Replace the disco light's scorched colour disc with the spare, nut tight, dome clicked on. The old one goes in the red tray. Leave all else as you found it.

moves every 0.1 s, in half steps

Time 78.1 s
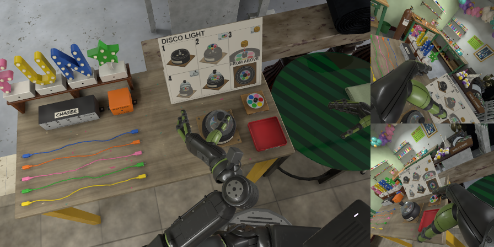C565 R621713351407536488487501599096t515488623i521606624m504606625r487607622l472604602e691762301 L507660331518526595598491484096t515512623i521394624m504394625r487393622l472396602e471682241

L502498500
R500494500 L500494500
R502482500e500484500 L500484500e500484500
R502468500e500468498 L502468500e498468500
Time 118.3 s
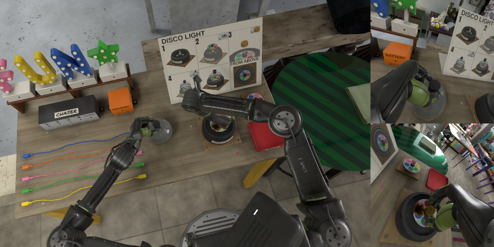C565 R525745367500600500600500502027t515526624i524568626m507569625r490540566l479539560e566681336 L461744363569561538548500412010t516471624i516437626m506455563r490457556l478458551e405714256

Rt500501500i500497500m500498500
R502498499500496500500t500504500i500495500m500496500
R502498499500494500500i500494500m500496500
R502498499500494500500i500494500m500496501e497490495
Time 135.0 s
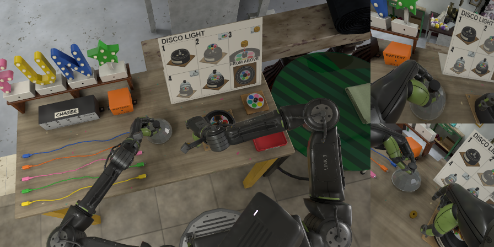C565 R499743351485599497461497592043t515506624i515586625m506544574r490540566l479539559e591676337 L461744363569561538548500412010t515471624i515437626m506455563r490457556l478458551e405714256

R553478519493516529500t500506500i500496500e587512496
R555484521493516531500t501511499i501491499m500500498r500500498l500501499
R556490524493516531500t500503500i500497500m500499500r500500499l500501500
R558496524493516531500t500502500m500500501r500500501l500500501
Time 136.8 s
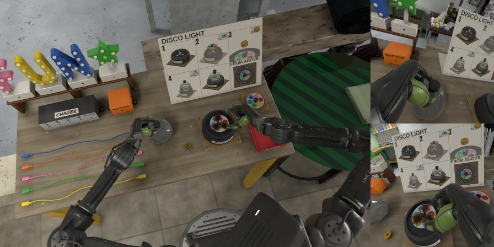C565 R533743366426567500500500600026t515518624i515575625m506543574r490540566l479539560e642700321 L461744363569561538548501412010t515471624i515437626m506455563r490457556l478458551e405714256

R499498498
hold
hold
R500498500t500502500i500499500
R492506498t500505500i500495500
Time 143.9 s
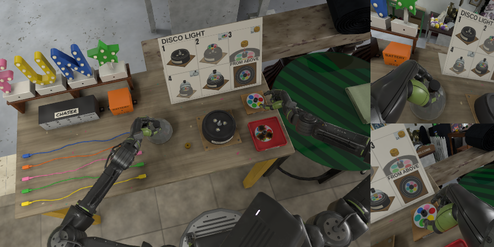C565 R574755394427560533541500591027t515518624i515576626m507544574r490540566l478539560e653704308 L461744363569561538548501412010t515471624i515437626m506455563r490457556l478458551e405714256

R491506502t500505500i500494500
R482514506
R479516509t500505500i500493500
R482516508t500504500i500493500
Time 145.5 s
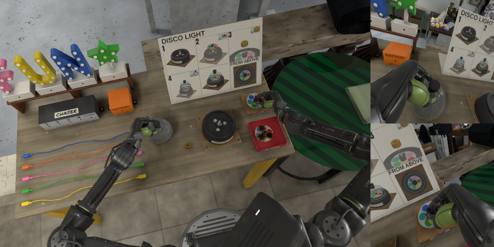C565 R567761397427560533541500591004t516533624i516560626m507544571r490540564l479539557e648708314 L461744364569561538548501412010t515471624i515437626m506455563r490457556l478458551e405714256

R499462496i502487496m500500497r500500497l501501497
R490448489t501510498i502490497m500500497e502472500
R479444483t501507498i501494498m500500497r500500497l500500498
R464434471t500506499i500495499m500500497r500501498l500501498
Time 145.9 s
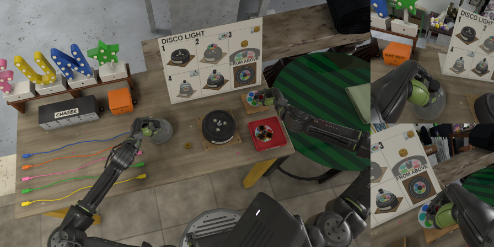C565 R565751395427560533541500591005t515532624i516559626m507544568r490540560l479540554e649703314 L461744363569561538548501412010t515471624i515437626m506455563r490457556l478458551e405714255

R448428459t501506499l500501499
R432442449i501493498r500502499l500501500
R422466440t501507498i502492497e465488535
R418486437t500506498i501493498e459494542
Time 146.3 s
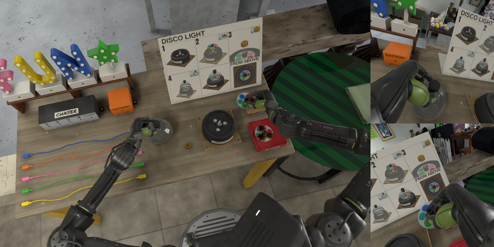C565 R553740386427560533541500591005t516531625i516559626m507544566r490541559l479541553e645700318 L461744363569561538548501412010t515471624i515437626m506455563r490457556l478458551e405714256

R418498437i500495498e448500547
R417504435e439510551
R421504436m500500501e430512551
R434502447r500500501e435518540
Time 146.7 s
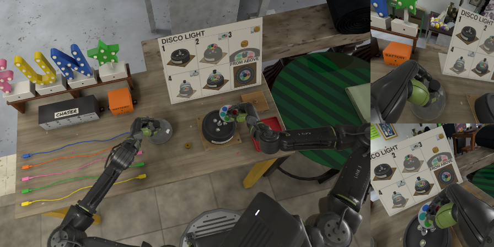C565 R533740371427561533541500591005t515532624i516559625m507544566r490542559l479541553e632701329 L461744364569561538548500412010t515471624i515437626m506455563r490457556l478458551e405714256

R453500462e455528526
R476500478
hold
R502498499
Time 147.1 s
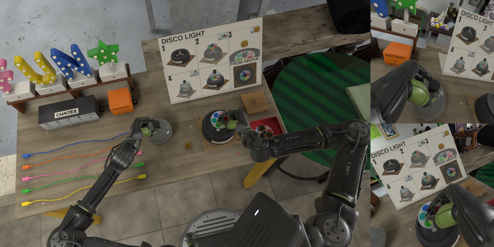C565 R526740366428561533541500591005t515532624i516559625m507544567r490542559l479541553e625704332 L461744363569561538548501412010t515471624i515437626m506455563r490457556l478458551e405714256

hold
hold
hold
R502500499
hold
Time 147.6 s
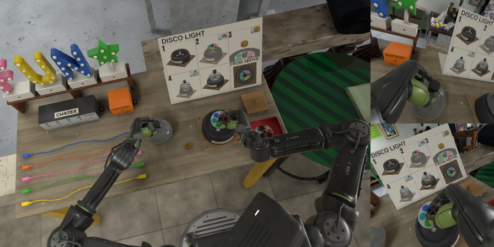C565 R526741366427561533541500591005t515532624i516559625m507544567r490542559l479541553e625705332 L461744363569561538548500412010t515471624i515437626m506455563r490457556l478458551e405714256

hold
hold
R502500500499500504500
R501504502497500505500
R502512500
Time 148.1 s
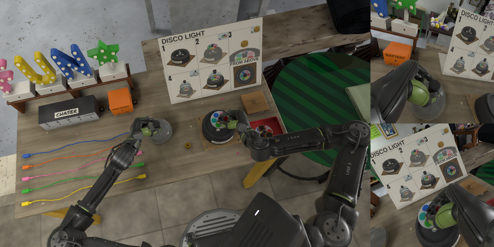C565 R526742366426559532541502591005t515532624i516559625m507544567r490542559l479541553e626705332 L461744363569561538548501412010t515471624i515437626m506455563r490457556l478458551e405714256

R500518498e500524498
R500512498e502518499
hold
R502498499
hold
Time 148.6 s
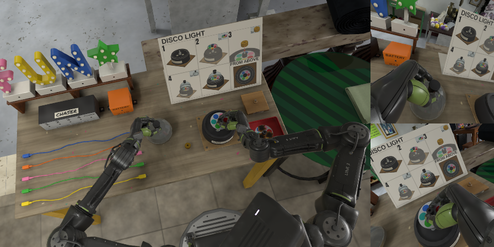C565 R526744366426559532541502591005t515532624i516559625m507544567r490542559l479541553e626708332 L461744363569561538548500412010t515471624i515437626m506455563r490457556l478458551e405714256

R502500499
R502514499
R502526499e501528496
R502526499e503532495
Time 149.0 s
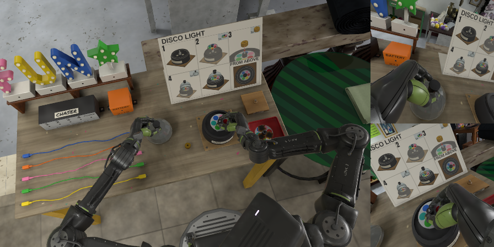C565 R526747366426559532541502591005t515532624i516559625m507544567r490542559l479541553e626711331 L461744363569561538548501412010t515471624i515437626m506455563r490457556l478458551e405714256

R502516499t501506499e499524496
Ri501495499e499512498
hold
hold
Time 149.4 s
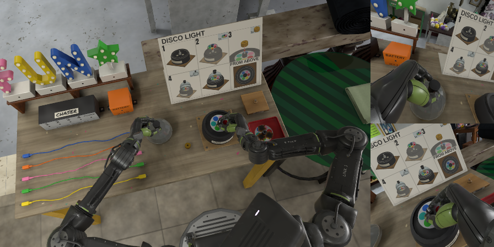C565 R526749366426559532541502591005t516531625i516559626m507544567r490542559l479541553e626714331 L461744363569561538548501412010t515471624i515437626m506455563r490457556l478458551e405714256

hold
Rt500503499i500497499
Rt499500500i499500500
Rt500498500i500502500
R502494499t500496500i500505500
R507476496t500490500i500512500m500500502r500499502l500500501
R512454495i499512500m500499503r500498503l500500503
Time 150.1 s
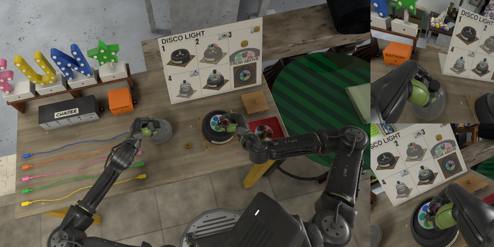C565 R527747366426559532541502591013t516526625i516565626m507544567r490541560l479541554e627713330 L461744364569561538548500412010t515471624i515437626m506455563r490457556l478458551e405714256

R514448493t499495500i499507500m500498504r500498503
R512452493m499500505r500499503
R507472496l500500502
R502490499m500500502r500500502
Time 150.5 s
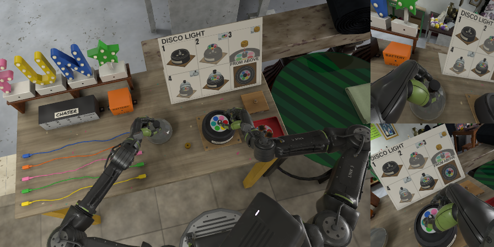C565 R529738365426559532541502591021t515521625i515572626m506543572r490540564l478541556e629709330 L461744363569561538548501412010t515471624i515437626m506455563r490457556l478458551e405714256

Rm500500501
Rr500501502l500499501
Rm500501501l501498502
Rt500497500i501505501m500501505l500499501
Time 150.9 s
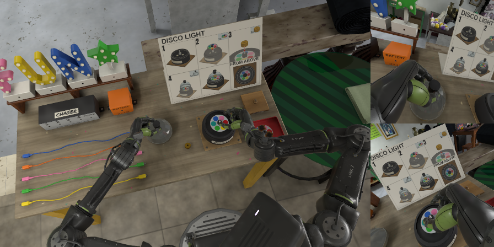C565 R529738365426559532541502591022t515521625i515573626m506543574r490540566l479539559e629709330 L461744363569561538548500412010t515471624i515437626m506455563r490457556l478458551e405714256

Rt500487501i501516501m499505522
Rt500475500i503524500m498526543
Rt500472498i507522499m499549544
Rt500480497i506517497m501549526
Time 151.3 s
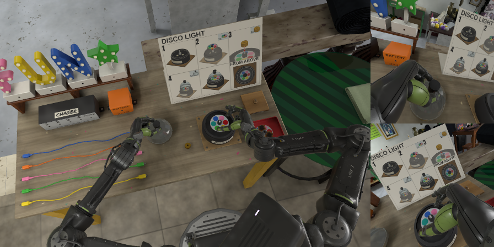C565 R529738365426559532541502591081t515494624i520600626m504580624r490540566l478539559e629709330 L461744363569561538548501412010t515471624i515437626m506455563r490457556l478458551e405714256

Ri505508498m502534506
Ri502503499m501518499
hold
hold
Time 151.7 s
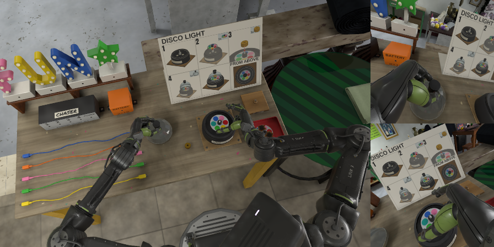C565 R529738365426559532541502591096t515488623i523604625m506605625r490540566l478539559e629709330 L461744363569561538548501412010t515471624i515437626m506455563r490457556l478458551e405714256

hold
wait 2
R493496494499494494500t500517501i500489500m500488500e490484506
R484496490501488486500
R474498488501482480500t500514501i500489500m500488500
